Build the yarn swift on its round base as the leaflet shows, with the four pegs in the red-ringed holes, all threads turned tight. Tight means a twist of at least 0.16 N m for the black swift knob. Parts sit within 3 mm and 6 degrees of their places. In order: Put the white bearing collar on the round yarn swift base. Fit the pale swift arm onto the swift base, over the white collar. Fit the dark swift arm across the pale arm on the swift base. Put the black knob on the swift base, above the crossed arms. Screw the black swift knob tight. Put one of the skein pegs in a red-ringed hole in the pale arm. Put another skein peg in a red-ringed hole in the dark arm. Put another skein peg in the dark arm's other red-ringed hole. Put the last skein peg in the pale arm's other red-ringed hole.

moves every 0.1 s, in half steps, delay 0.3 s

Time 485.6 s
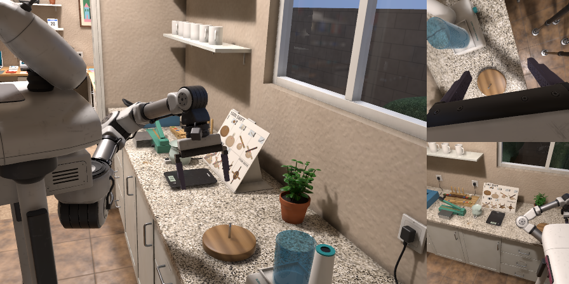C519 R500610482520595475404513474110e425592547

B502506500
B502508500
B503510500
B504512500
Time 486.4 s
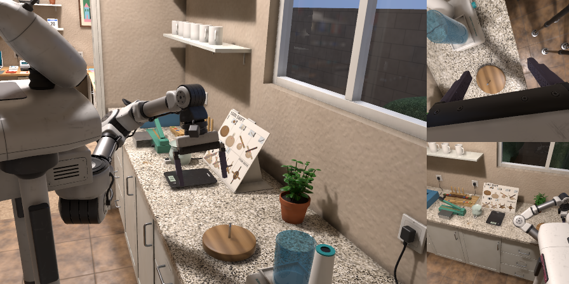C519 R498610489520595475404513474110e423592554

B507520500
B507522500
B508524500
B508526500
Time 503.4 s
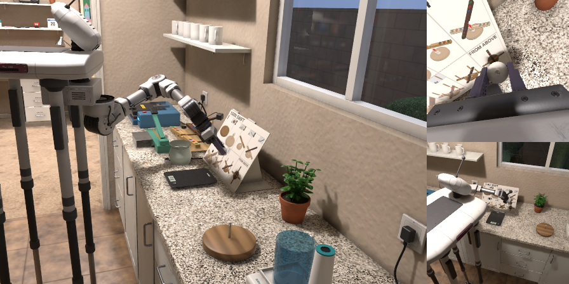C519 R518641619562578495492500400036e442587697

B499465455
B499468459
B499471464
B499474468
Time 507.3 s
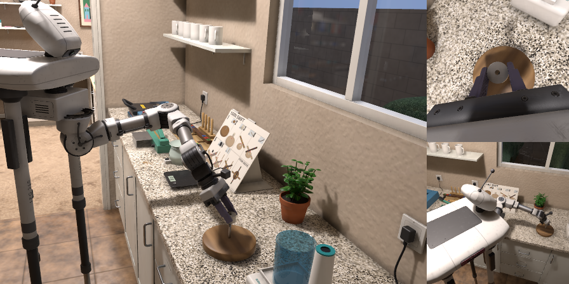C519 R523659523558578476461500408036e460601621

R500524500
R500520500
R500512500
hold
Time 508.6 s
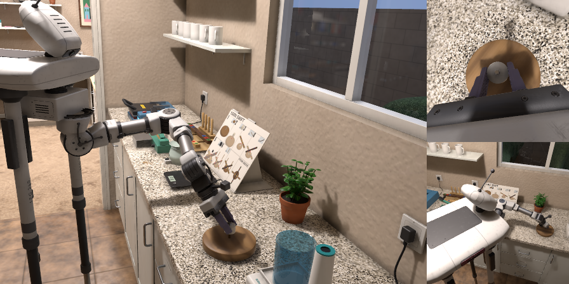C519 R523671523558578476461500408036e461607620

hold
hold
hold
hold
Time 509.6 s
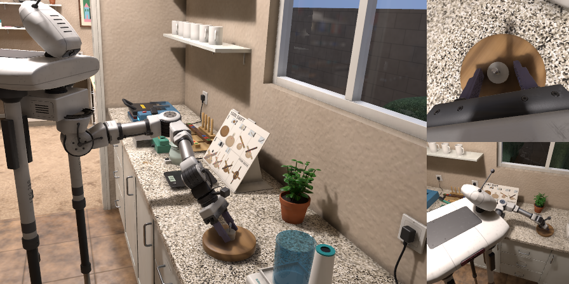C519 R523673523557578476461500408060e461608621

R470426554505532503500
R465438568505536503500
R465454578507536504500
R466464582507538504500
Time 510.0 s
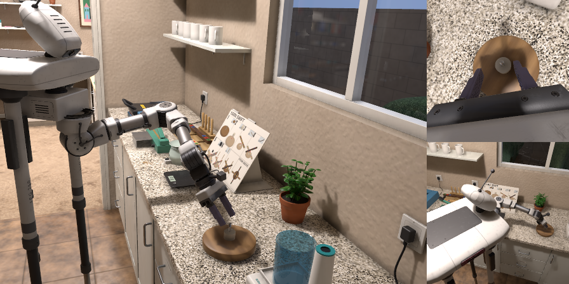C519 R518658530552580469446502416060e454598631

R466470584507538504500
R466472584507538504500
R464474582507538504500
R467474580505536505500
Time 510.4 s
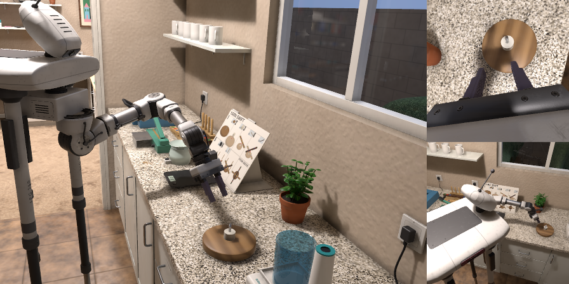C519 R510650548540583461425505434050e440595648

R474480564505530503500
R482486545503522503500
R491494523502510501500
hold
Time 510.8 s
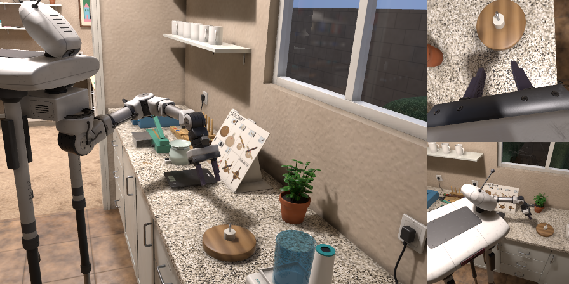C519 R503644564528585456411506455050e429599658

hold
hold
hold
hold
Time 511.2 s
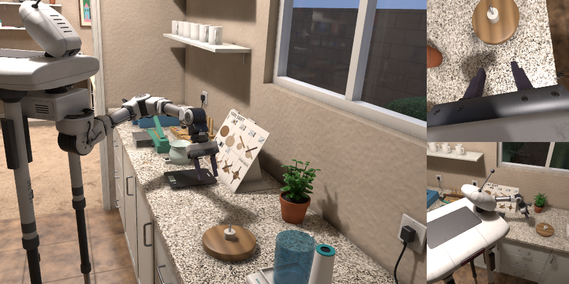C519 R502643567525586455409506459050e427600660

R500500502
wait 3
B500501501
B500504505
B500509511
B500513517
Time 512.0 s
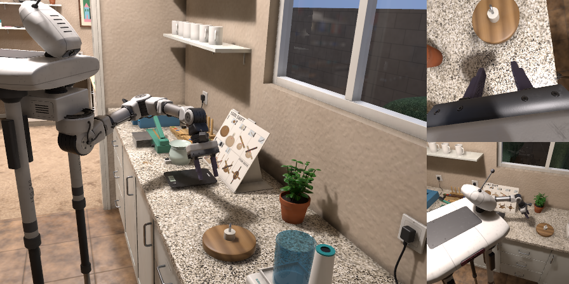C519 R502643568525586456409506459050e427600660

B499517522
B499521527
R500500500 B499525531
B499529536
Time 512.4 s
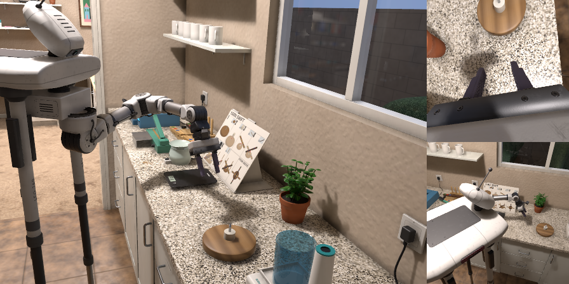C519 R505643581527586457411506455050e425600670

B499532541
B499535544
B498537547
B498539550
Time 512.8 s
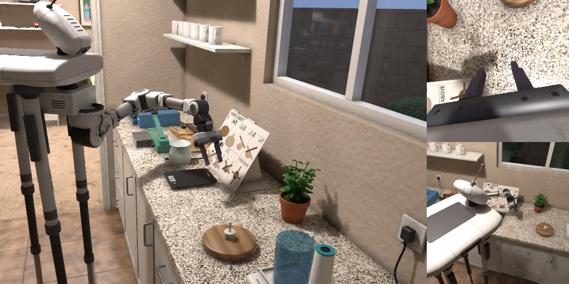C519 R508643613532586460416506446050e419600693

B498541552
B498543554
B497543555
B497543555
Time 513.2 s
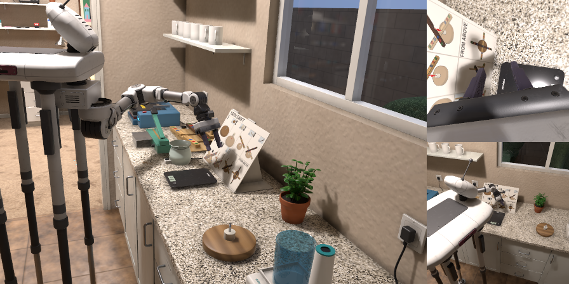C519 R507643658538586465425506434050e407600723

B498543555
B498543555
B498542553
B498541551
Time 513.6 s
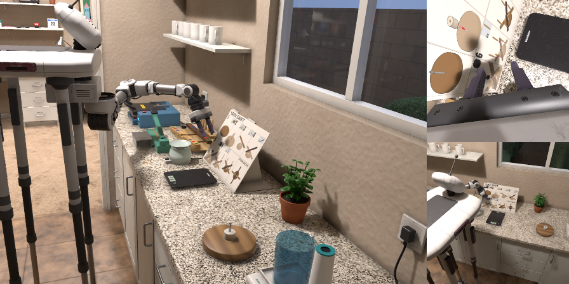C519 R497643707543586472437506422050e388600755

B498539549
B498536546
B498533543
B499530539
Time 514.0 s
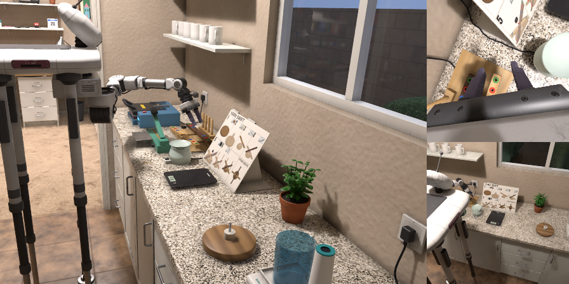C519 R481643751547586479450506413050e366600782

B499527534
B499524529
B499520525
B500515520
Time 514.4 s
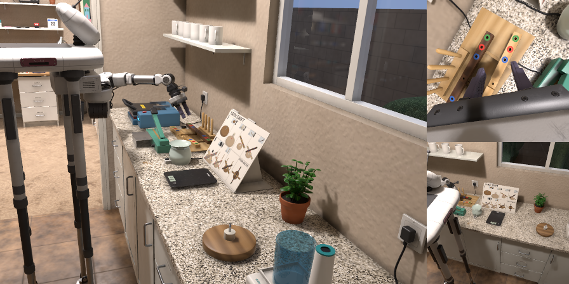C519 R464643783549586485461506408050e346600799

B500511514
B500506508
hold
hold
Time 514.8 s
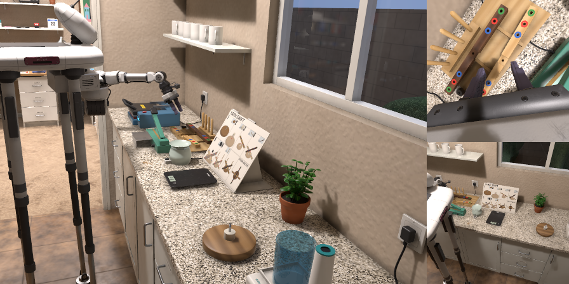C519 R454643798550586488467506406050e335600807

hold
hold
hold
hold
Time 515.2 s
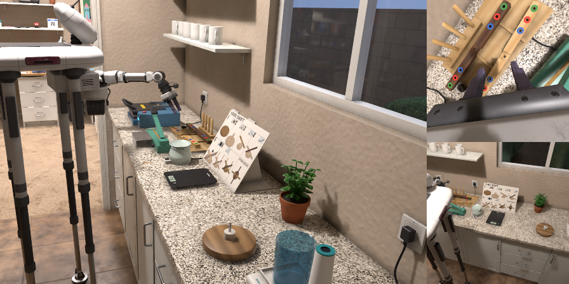C519 R453643799550586488467506406050e334600808

hold
R502506501500506500500
R502514501501514503500
R503524502501522506500
R506532506501530506500
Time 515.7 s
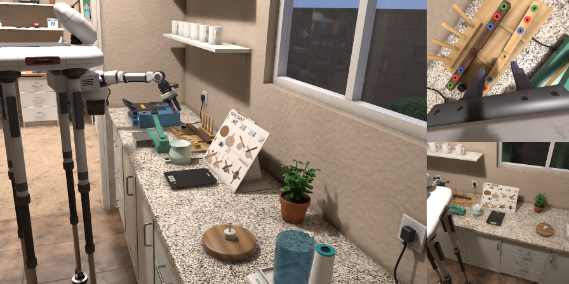C519 R453643799550586488467506406050e335601808

R506536506501534506500
R506536506503534507500
R506536506503534507500
R504536508503534507500
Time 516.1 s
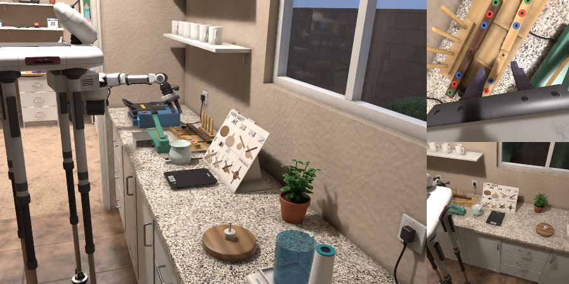C519 R454649800544588480450505414050e340606810

R504538508503536507500
R504540508503536507500
R503540507503534507500
R503538507503530507500
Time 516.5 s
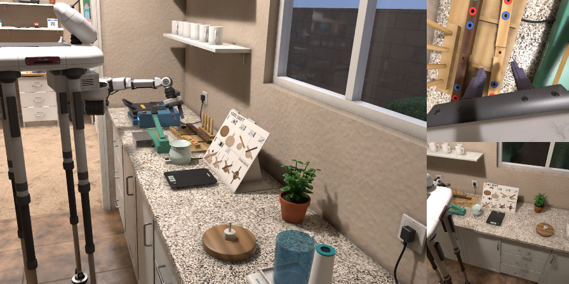C519 R455657802533590471429503430050e348611811

R504536505502524504500
R502530504501516503500
R501516503502508501500
hold
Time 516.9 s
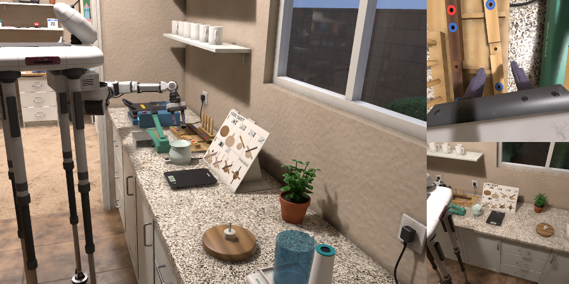C519 R456666803521592466414501449050e355615812

hold
hold
hold
hold
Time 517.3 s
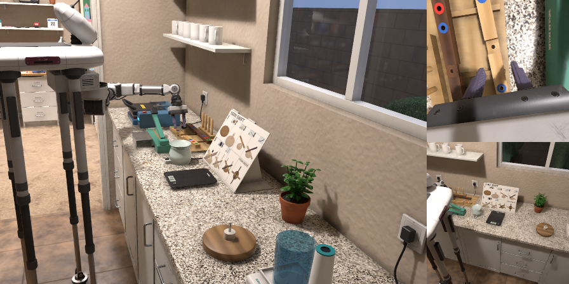C519 R456669804518592466411500454050e356616812

R501498498
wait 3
R504516498
R509532494
R512542489
